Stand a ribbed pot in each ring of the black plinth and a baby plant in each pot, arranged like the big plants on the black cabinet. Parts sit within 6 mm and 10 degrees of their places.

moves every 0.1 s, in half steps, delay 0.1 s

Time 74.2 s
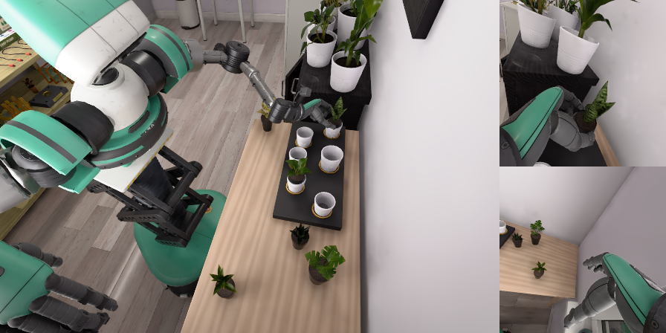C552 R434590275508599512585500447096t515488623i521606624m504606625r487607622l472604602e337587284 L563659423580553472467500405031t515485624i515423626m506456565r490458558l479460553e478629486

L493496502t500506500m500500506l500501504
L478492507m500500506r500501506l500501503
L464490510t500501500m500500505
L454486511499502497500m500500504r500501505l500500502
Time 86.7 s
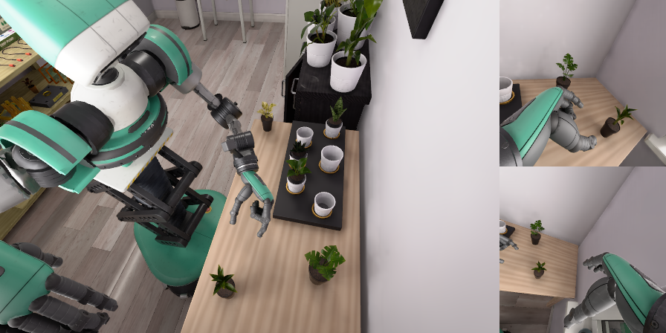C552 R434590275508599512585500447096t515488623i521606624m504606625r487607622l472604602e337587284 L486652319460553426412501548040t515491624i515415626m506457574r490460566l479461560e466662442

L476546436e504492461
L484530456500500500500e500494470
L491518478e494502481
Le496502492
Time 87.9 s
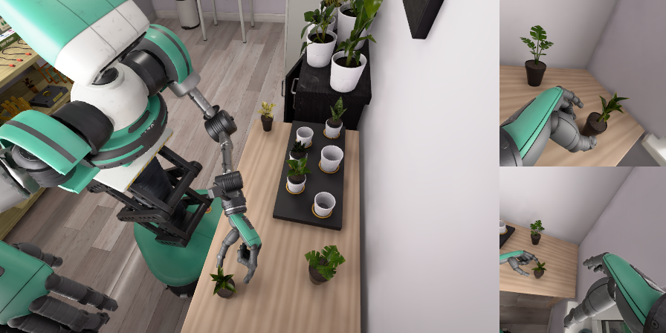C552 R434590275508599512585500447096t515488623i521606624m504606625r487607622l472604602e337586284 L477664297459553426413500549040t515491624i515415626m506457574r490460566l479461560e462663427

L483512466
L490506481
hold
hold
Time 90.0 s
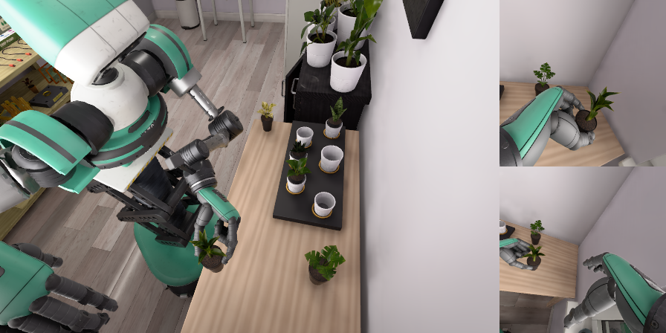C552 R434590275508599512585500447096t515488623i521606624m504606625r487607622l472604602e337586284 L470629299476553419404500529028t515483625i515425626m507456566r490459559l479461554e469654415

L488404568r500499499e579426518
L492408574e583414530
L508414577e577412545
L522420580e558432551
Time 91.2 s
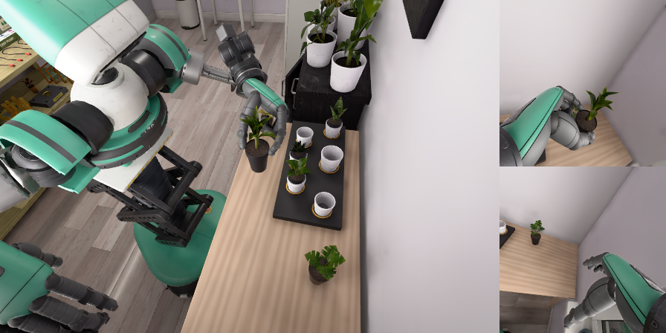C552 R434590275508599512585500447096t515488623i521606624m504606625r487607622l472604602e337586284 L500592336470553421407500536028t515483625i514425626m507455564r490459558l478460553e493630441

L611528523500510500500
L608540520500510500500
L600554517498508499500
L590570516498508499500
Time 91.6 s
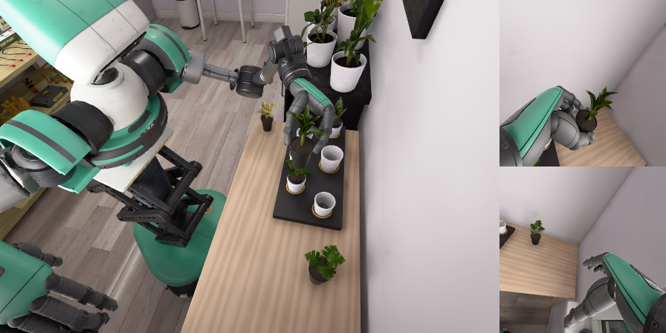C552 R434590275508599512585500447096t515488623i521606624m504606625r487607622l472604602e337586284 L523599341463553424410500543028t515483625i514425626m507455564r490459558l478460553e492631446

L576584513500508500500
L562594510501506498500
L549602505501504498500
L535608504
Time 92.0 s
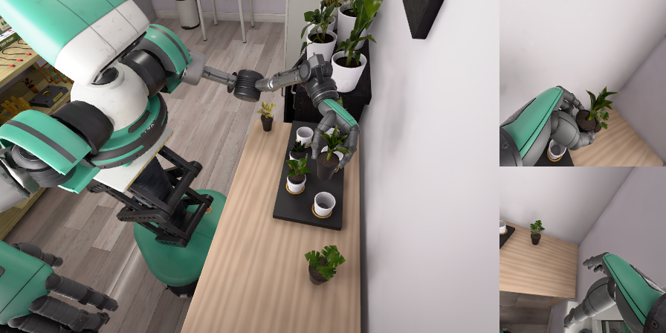C552 R434590275508599512585500447096t515488623i521606624m504606625r487607622l472604602e337586284 L538617344459553426412500548028t515483625i514425626m507455564r490459558l478460553e490636447

L523606502500502500500
L514600503500500500500
L508578501
L502556501
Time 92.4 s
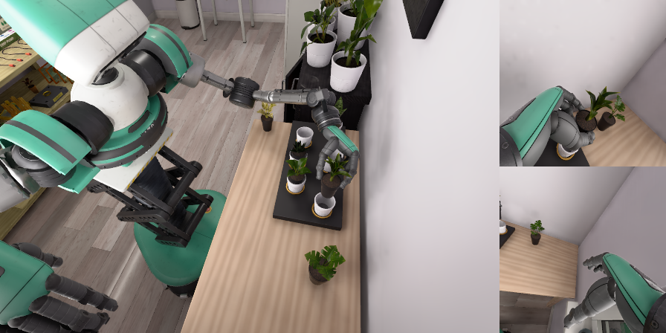C552 R434590275508599512585500447096t515488623i521606624m504606625r487607622l472604602e337586284 L542638344458553426413500549028t515483625i514425626m507455564r490459558l478460553e485643448

L500528500
hold
hold
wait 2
L497514501
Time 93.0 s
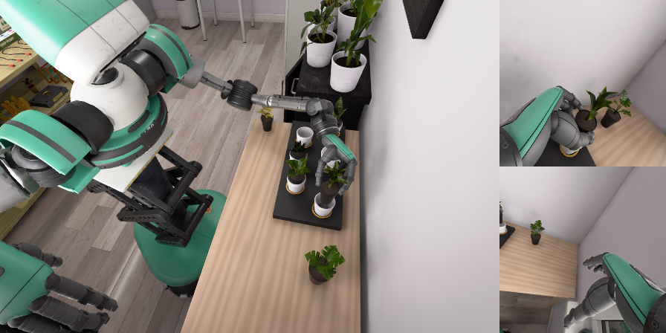C552 R434590275508599512585500447096t515488623i521606624m504606625r487607622l472604602e337586284 L543644344459553426413500549028t515483625i514425626m507455564r490459558l478460553e483646448

L497528503
L497540503
L499540502
L500544500
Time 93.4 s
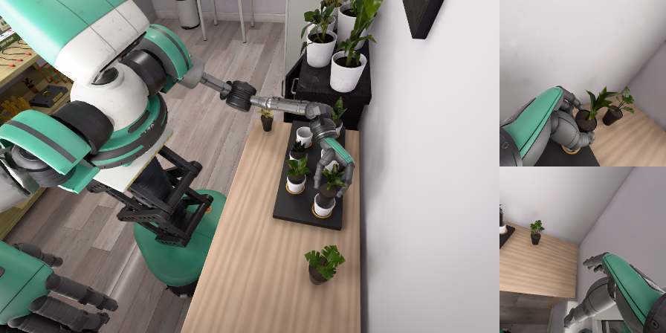C552 R434590275508599512585500447096t515488623i521606624m504606625r487607622l472604602e337586284 L542648345459553426413500549028t515483625i514425626m507455564r490459558l478460553e482647449

L500540500
L499548502
L509500503500500500500
L511498506
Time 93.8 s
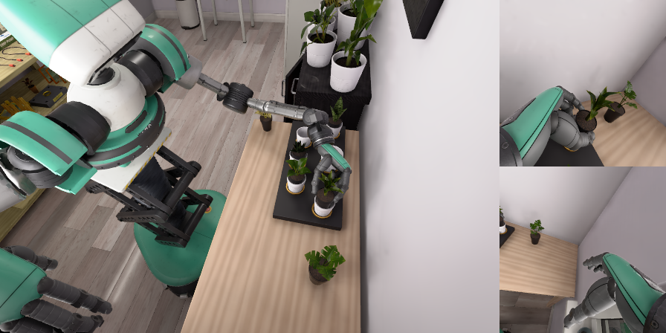C552 R433590274508599513585500447096t515488623i521606624m504606625r487607622l472604602e337586284 L541652344459553426413501549028t515483625i514425626m507455564r490459558l478460553e480649448

R509496505 Lt499492499r499499499l500499500
hold
hold
L504500501500500500500
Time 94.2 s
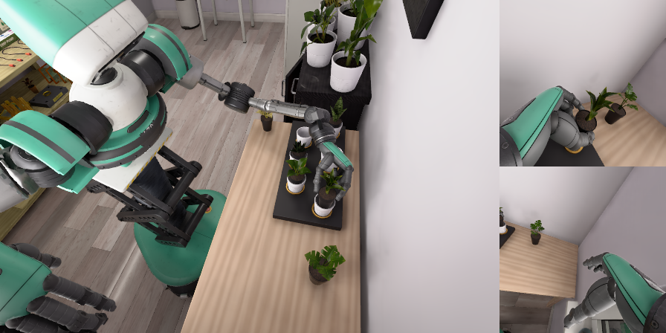C552 R434590275508599512585500447096t515488623i521606624m504606625r487607622l472604602e337586284 L542651344460554426413502549028t514483625i514425626m507455564r490458557l478459552e481649448

Le509488512
Le512482519
Lt502492499e512480519
L498498499
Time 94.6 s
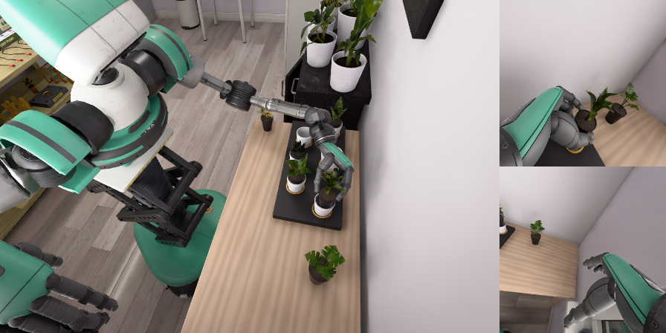C552 R435589275508599512585500447096t515488623i521606624m504606625r487607622l472604602e337586284 L543652345460554426413502549028t514483624i514425626m507455564r489458557l478459552e482647450

hold
hold
hold
hold
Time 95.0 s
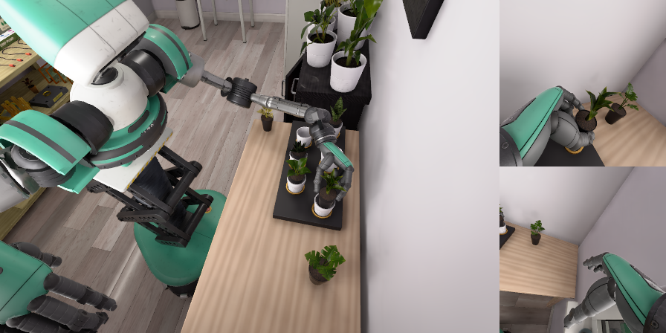C552 R434589275508599512585500447096t515488623i521606624m504606625r487607622l472604602e337586284 L543652344460554426413502549028t515483625i514425626m507455564r489458557l478459552e483645451

L498498499e513480517
Le523460532
R500500500 Le526450535
Le524452528
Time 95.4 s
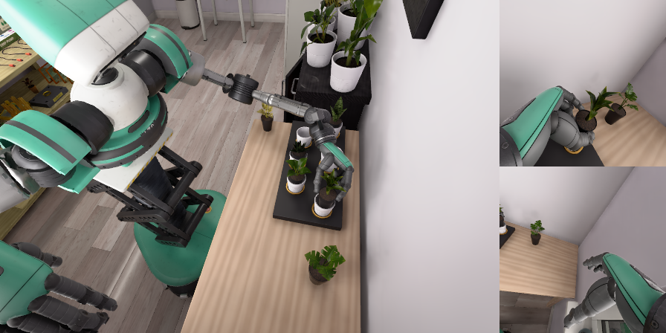C552 R434589275508599512585500447096t515488623i521606624m504606625r487607622l472604602e337586284 L543651344460554426413502549028t515483625i514425626m507455564r489458557l478459552e485642454

Le523452523
L500500500e520452520
Le520450516
L498500499e517452512
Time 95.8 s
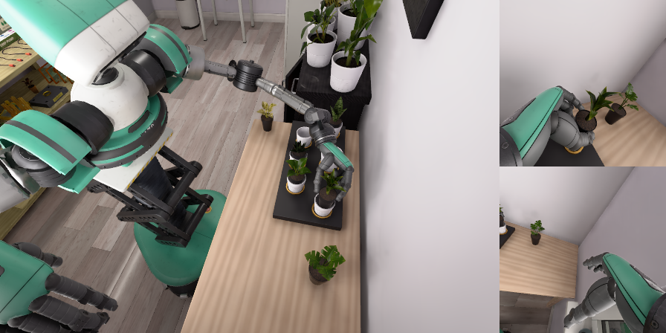C552 R434589275508599512585500447096t515488623i521606624m504606625r487607622l472604602e337586284 L543652344460554426413502549028t515483625i514425626m507455564r489458557l478459552e490632460

Le516454510
Le512458507
hold
hold
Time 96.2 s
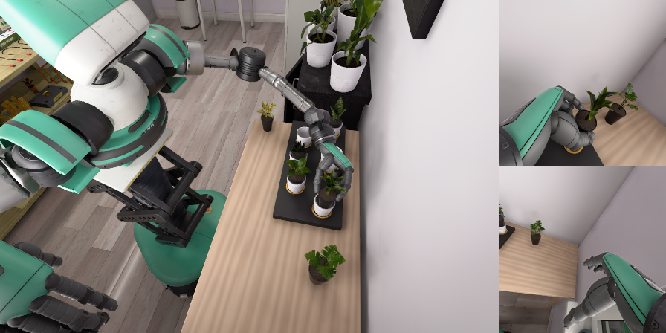C552 R434589275508599512585500447096t515488623i521606624m504606625r487607622l472604602e337586284 L543652344460554426413502549028t515483625i514425626m507455564r489458557l478459552e493622462

hold
L502510501501508503500
L501518503501514504500
L501526503501514504500
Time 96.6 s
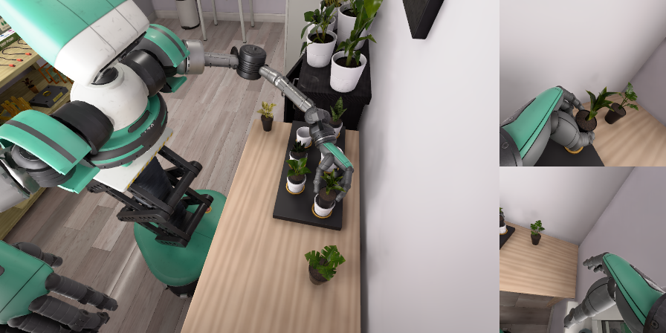C552 R434589275508599512585500447096t515488623i521606624m504606625r487607622l472604602e337586284 L543652345458554427413502550028t515483625i514425626m507455564r489458557l478459552e493622461

L502524501499508502500
L500524500
L500520500
L500512500
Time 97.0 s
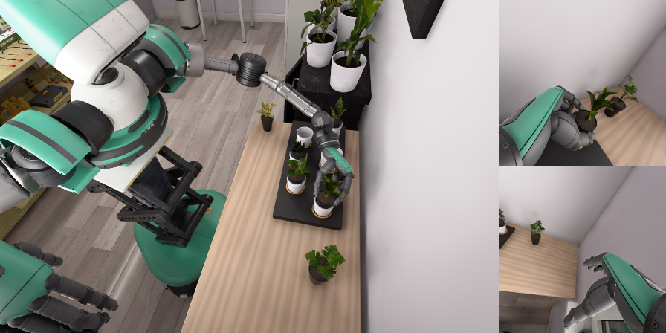C552 R435589275508599512585500447096t515488623i521606624m504606625r487607622l472604602e337586284 L543657345452553430417500556028t515483625i514425626m507455564r489458557l478459552e492627458

L500504500
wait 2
Lt500496500i501504500
L500498500t499500500i500501500
Lt500501500i500499500
Lt500502500i500498500
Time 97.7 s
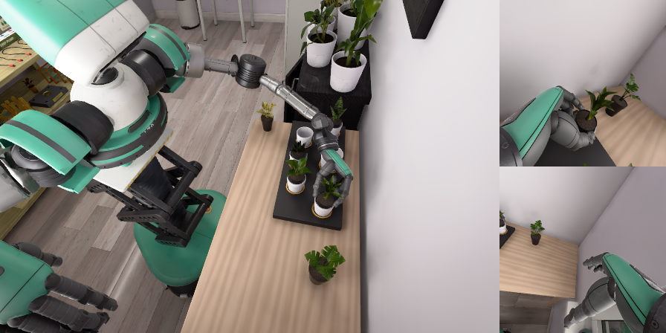C552 R434589275508599512585500447096t515488623i521606624m504606625r487607622l472604602e337586284 L543659345453553429417500556029t515484625i515424626m507455564r489458557l478459552e492627457

L499498502t500502500i500498500
Lt500503500i500497500
L501498503t500508500i500492500m500501504r500501502l500501502
L504496506t500512500i500488500m500500506r500501504l500501504
L513494517t500509500m500501507
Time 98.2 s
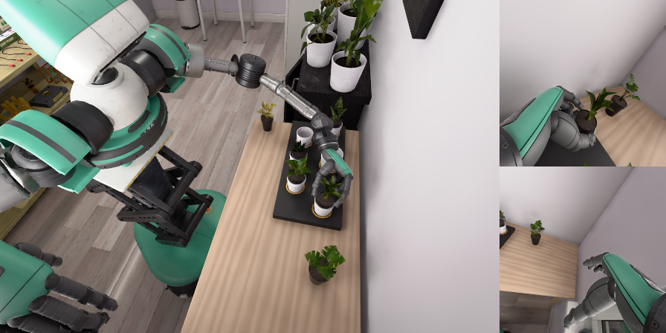C552 R434589275508599512585500447096t515488623i521606624m504606625r487607622l472604602e337586284 L543659345453553429417500556035t515488625i514420626m507456565r489458558l478459553e492627458

L521488531m500500506l500499503e502488513
L529478544503498499500t500501500r500500502l501500502
L535466551503494497500
L528446540503488497500r500500502
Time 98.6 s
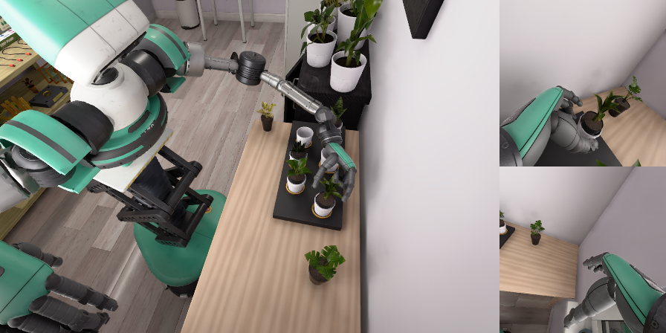C552 R435589275508599512585500447096t515488623i521606624m504606625r487607622l472604602e337586284 L547656351453553429417500555048t515497625i514410626m507456573r490459562l478459557e492625460

L517426523505484498500m500500501r500500502l500500501
L500404500505478498500
L486394480505474498500r500500502l500501501
L471394462505472498500e509414512
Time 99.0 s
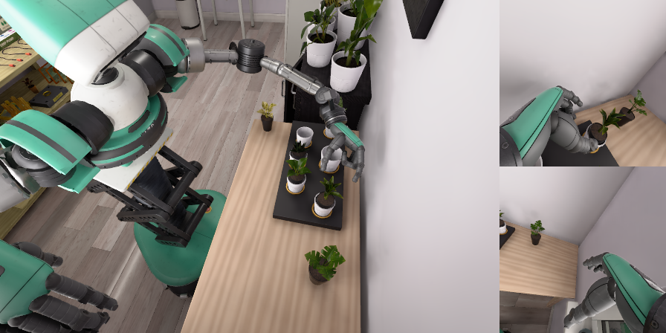C552 R435589275508599512585500447096t515488623i521606624m504606625r487607622l472604602e337586284 L551642356462556426411500545048t515497625i514410626m507456574r490459564l478460558e493616467

L459402449504470499500e510416495
L446418438502468501500r500501501l501500501
L435436427502468501500l501500501
L428460423500468500500
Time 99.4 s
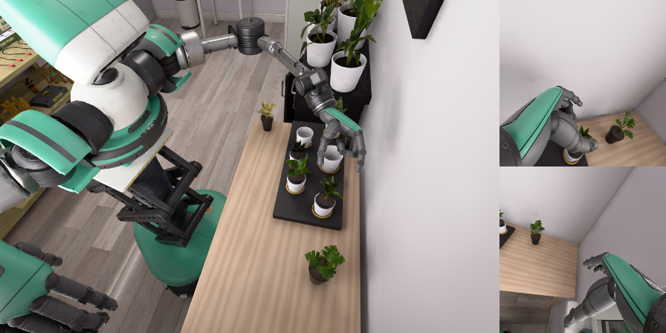C552 R434589275508599512585500447096t515488623i521606624m504606625r487607622l472604602e337587284 L544623346479559422403500526048t515497625i514410626m507456574r490459565l478461559e495601467

L423482419500468500500
L425514420497468501500e516506414
L431538422496468501500e512516409
L445566433496470501500e507534411
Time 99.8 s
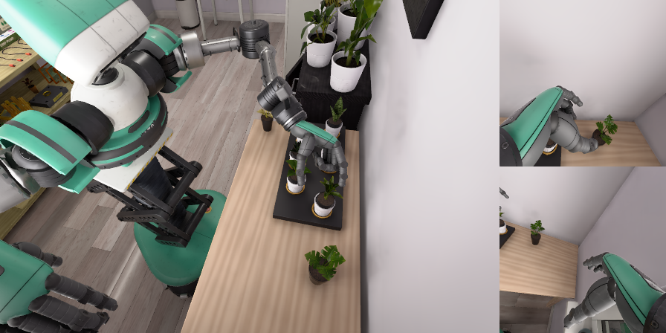C552 R434589275508599512585500447096t515488623i521606624m504606625r487607622l472604602e337586284 L530619330497560420400500504048t515497625i514410626m507456574r490460566l479461560e498599454

L464590447496472501500e500550419
L488604462496476501500e495558437
L505608474494478500500e491560450
L516608485494482500500e488564464
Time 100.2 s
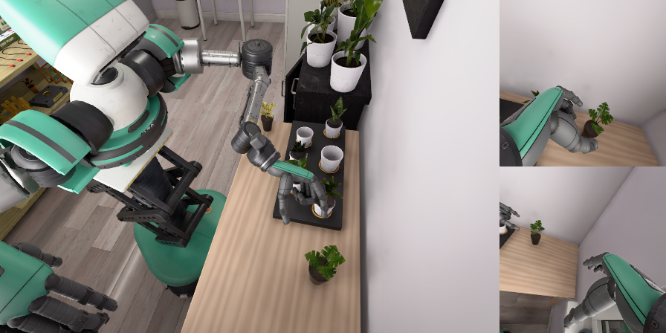C552 R434589275508599512585500447096t515488623i521606624m504606625r487607622l472604602e337586284 L522635318513557419401500484048t515497625i514410626m507456574r490460566l479461560e498608437

L521598489494486498500e479576475
L521576490494490498500e476576483
L516552491e479562488
L508526495498496499500
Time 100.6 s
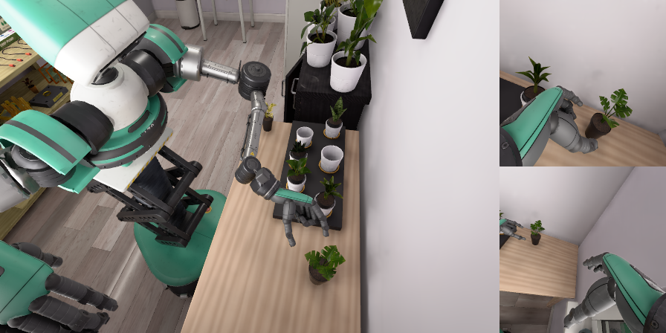C552 R435589275508599512585500447096t515488623i521606624m504606625r487607622l472604602e337586284 L526655315522554419403500474048t515497625i514410626m507456574r490460566l479461560e495622431

L505508498
hold
hold
hold
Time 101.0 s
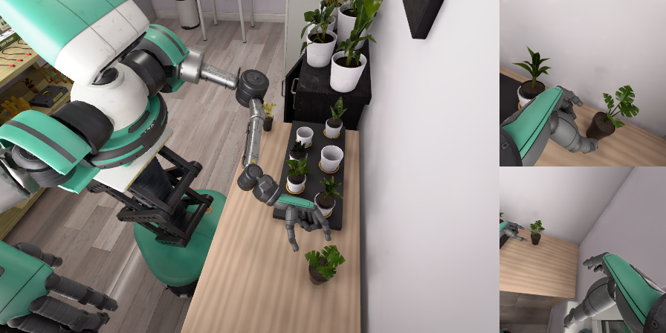C552 R434589275508599512585500447096t515488623i521606624m504606625r487607622l472604602e337586284 L528659314524553419404500472048t515497625i514410626m507456574r490460566l479461560e493626430

hold
hold
L498498499
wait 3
L504506482
L509512465
L513516452
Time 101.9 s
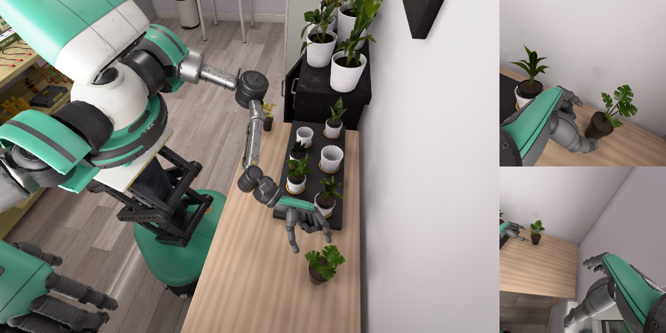C552 R434589275508599512585500447096t515488623i521606624m504606625r487607622l472604602e337586284 L528659312523553418404500472048t515497625i514410626m507456574r490460566l479461560e493627429

L514516450
L513514454
L509510463
L508504479
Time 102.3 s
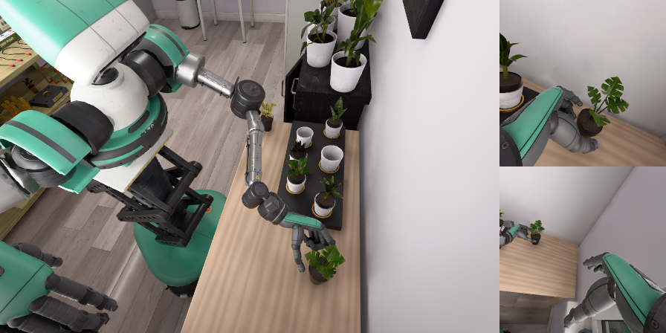C552 R434589275508599512585500447096t515488623i521606624m504606625r487607622l472604602e337586284 L531662302523553419404500472048t515497625i514410626m507456574r490460566l479461560e489628419

hold
hold
L499500502
hold
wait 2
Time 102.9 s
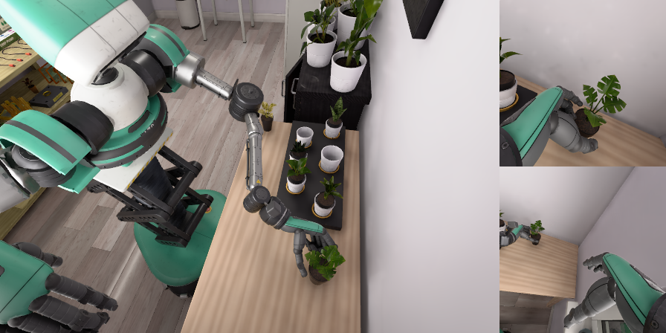C552 R434589275508599512585500447096t515488623i521606624m504606625r487607622l472604602e337586284 L531663300524553419404500472048t515497625i514410626m507456574r490460566l479461560e488628416

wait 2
L501500498t500497500i500503500
Lt500491500i500508500
L501500498t500490500i500509500
Lt500490500i500509500
Lt500491500i500508500
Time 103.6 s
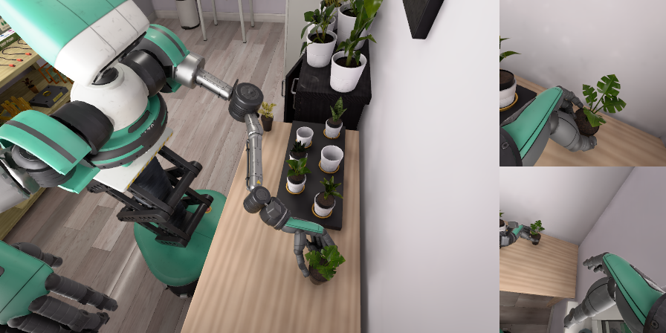C552 R434589275508599512585500447096t515488623i521606624m504606625r487607622l472604602e337586284 L531663300524553419404500472038t515490625i514417626m507456574r490460566l479461560e488628415

L500496500t501499500i501502500m500500499l500500499
L500482500t501495499i502506499m500500497r500500497l500500497e506486502
L499462504i501507499l501500497e512478507
L500434513t501491499i501509499m500500497r500500497e518470519
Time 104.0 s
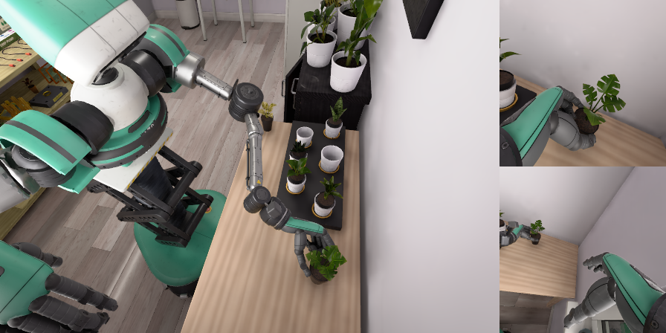C552 R434589275508599512585500447096t515488623i521606624m504606625r487607622l472604602e337586284 L532662300524553419404500472036t515488625i515419626m507456573r490460565l478461559e488627415

L501412526t500490499i500509499m500500497r500500497l501499498e524466532
L505398540m500500497l501500498e529458544
L505398551m500500497r500500497l500500498e528458553
L508398560500502500500t501491499i501509499m500500497r500500497l500500498e525458560
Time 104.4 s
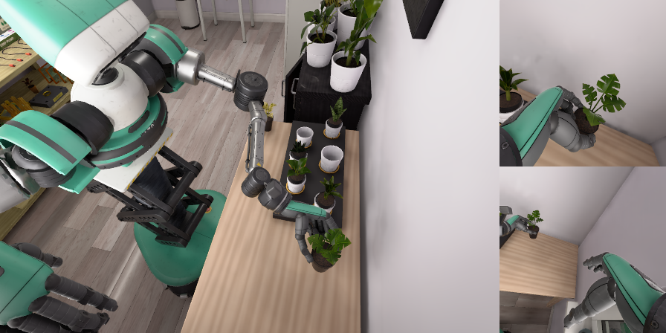C552 R434589275508599512585500447096t515488623i521606624m504606625r487607622l472604602e337587284 L532646304524553419404500472035t515488624i515420625m507456569r490460562l479460556e493620421

L510402567e521460565
L513408575m500500497r500499497l500499498e518462568
L516416580e513464575
L521426589m500500497l500499498e508470584
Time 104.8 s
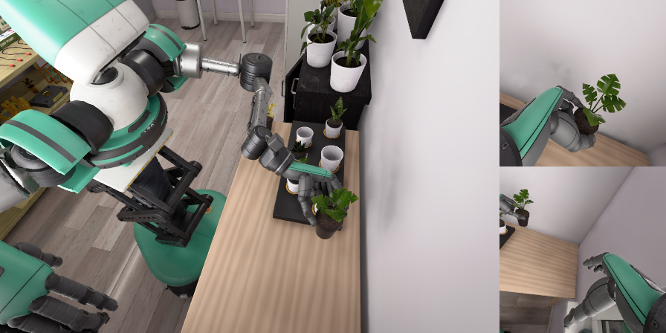C552 R434589275508599512585500447096t515488623i521606624m504606625r487607622l472604602e337586284 L534626318523553418404500473035t515488624i515420625m507456566r490460559l478460553e497612434

L525436596e501474590
L530456605m500499498r500499499l500499499e494482598
L532470610e486490603
L536494611e477498604
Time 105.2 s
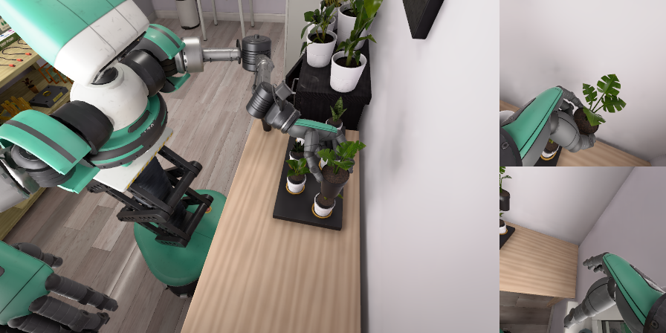C552 R434589275508599512585500447096t515488623i521606624m504606625r487607622l472604602e337586284 L539613337523553418404500473035t515488624i515420625m507456563r490459557l478459552e498607452

L537514609r500498499e468504601
L536532605e461506596
L533546601e456508591
L532560594e454512581
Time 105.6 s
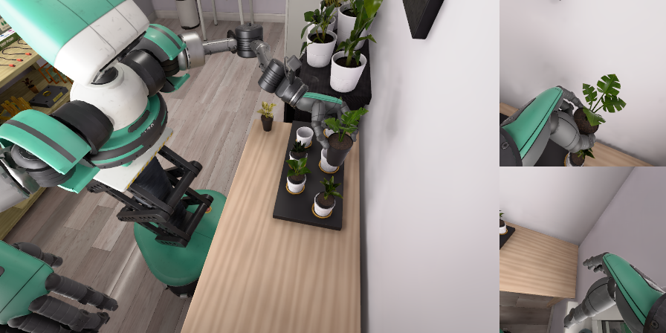C552 R435589275508599512585500447096t515488623i521606624m504606625r487607622l472604602e337586284 L546615360523553418404500473035t515488624i515420625m507455563r490457556l478458551e492607473

L531566590e453508570
L528568582
L523570572
L517560553
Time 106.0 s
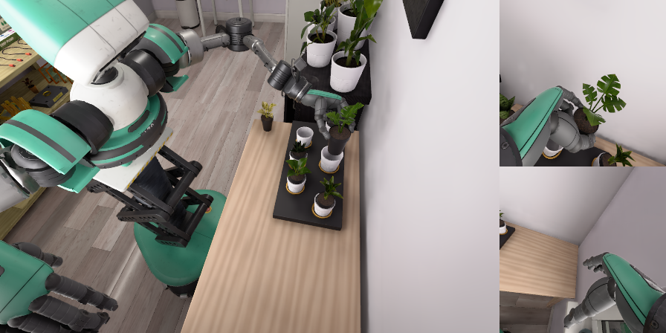C552 R435589275508599512585500447096t515488623i521606624m504606625r487607622l472604602e337586284 L552628378523553418404500473035t515488624i515420625m507455563r490457556l478458551e482609488

L511546534
L505524515
hold
Lt502490499
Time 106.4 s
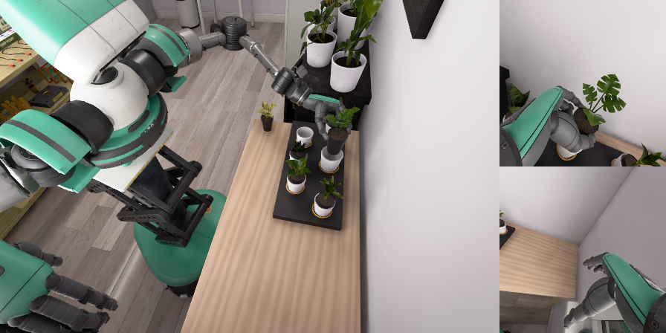C552 R435589275508599512585500447096t515488623i521606624m504606625r487607622l472604602e337586284 L555638386523553418404500473035t515488624i515420625m507455563r490457556l478458551e478610493

hold
hold
L500500500
L500508500
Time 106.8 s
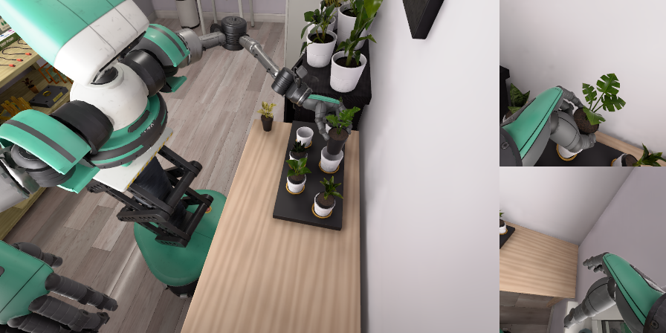C552 R434589275508599512585500447096t515488623i521606624m504606625r487607622l472604602e337586284 L555638386523553418404500473035t516487624i515420625m507455563r490457556l478458551e478610493

L498524499
L497540501
L497548501
L499548502
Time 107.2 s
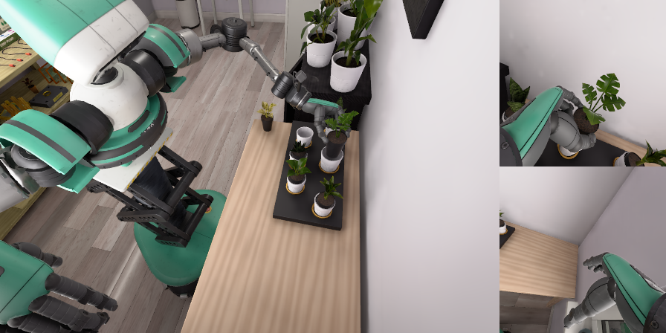C552 R434589275508599512585500447096t515488623i521606624m504606625r487607622l472604602e337586284 L555642386523553418404500473035t516487624i515420625m507455563r490457556l478458551e478611493

L500548500
L500546500e502512494
L500540500e505508493
L500526500
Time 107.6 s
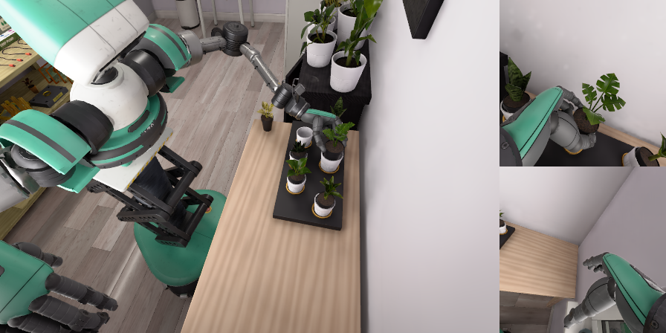C552 R434589275508599512585500447096t515488623i521606624m504606625r487607622l472604602e337586284 L555653386523553418404500473035t516487624i515420625m507455563r490457556l478458551e478615492

hold
hold
hold
hold
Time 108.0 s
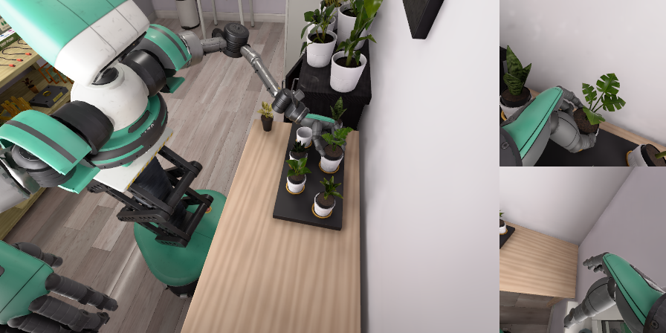C552 R434589275508599512585500447096t515488623i521606624m504606625r487607622l472604602e337586284 L555656386523553418404500473035t516487624i515420625m507455563r490457556l478458551e478616491

Lt500491499
hold
Le496514501
Le489530502
Le487538500
Le485538499
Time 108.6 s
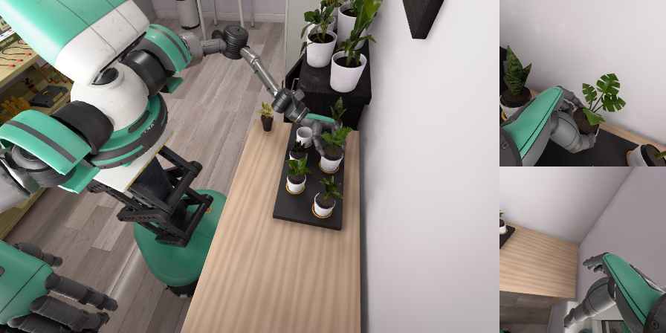C552 R434589275508599512585500447096t515488623i521606624m504606625r487607622l472604602e337586284 L555656386523553418404500473035t515487624i515420625m507455563r490457556l478458551e477618491

Le486540497
Le484542496
Le483546494
Le480548491
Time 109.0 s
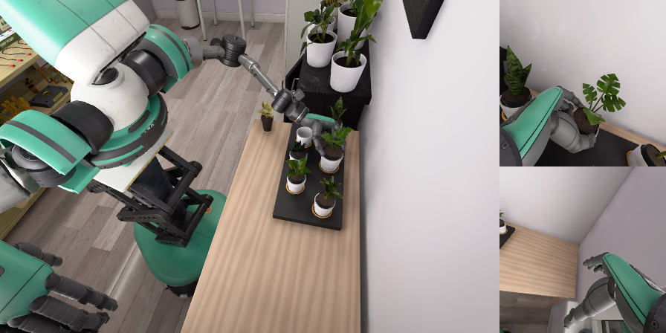C552 R434589275508599512585500447096t515488623i521606624m504606625r487607622l472604602e337587284 L554656386523553418404500473035t515487624i515420625m507455563r490457556l478458551e475626491

Le478552485
L499498502499498497500e475556482
Le474560478
L502500501e475558474
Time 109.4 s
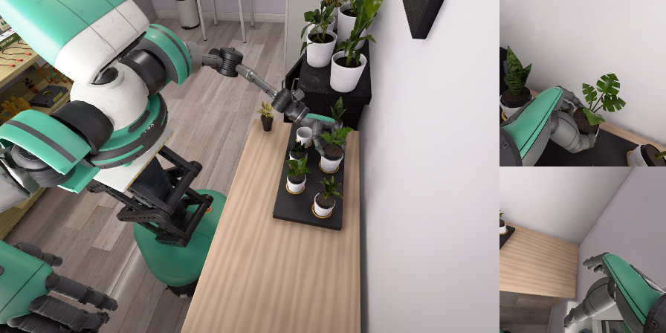C552 R434589275508599512585500447096t515488623i521606624m504606625r487607622l472604602e337586284 L554656386523553418404500473035t515488624i515420625m507455563r490457556l478458551e470637488

L502500501e483536481
Le493514491
L499498502500500500500
hold
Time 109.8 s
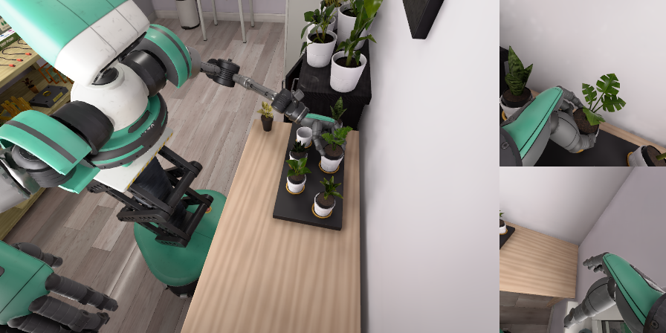C552 R435589275508599512585500447096t515488623i521606624m504606625r487607622l472604602e337586284 L555656386523553418404500473035t515488624i515420625m507455563r490457556l478458551e467645485

hold
L499498497t501492500
Lt500496500i500504500
Lt500501500i500499500
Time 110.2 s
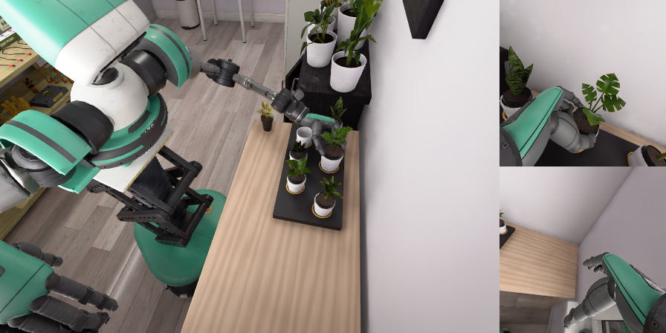C552 R435589275508599512585500447096t515488623i521606624m504606625r487607622l472604602e337586284 L555656386523553418404500473035t515488624i515420625m507455563r490457556l478458551e467645485

L498498499
Lt500502500i500498500
Lt500502500i500498500
L499498504t500504500i500496500
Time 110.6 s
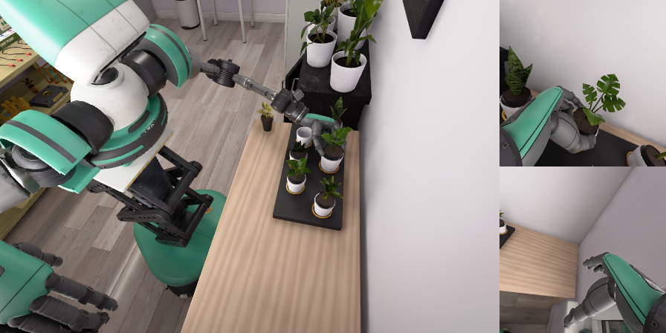C552 R434589275508599512585500447096t515488623i521606624m504606625r487607622l472604602e337586284 L554656386523553418404500473038t515489624i515418625m507455563r490457556l478458551e467645485

L497498508t500507500i500493500m500501505r500502504l501502502
L494494521m500501506r500501503l500501503
L489488536t500503500m500500506r500502507l501502506
L480480555498498499500t500501500m500500506r500500504
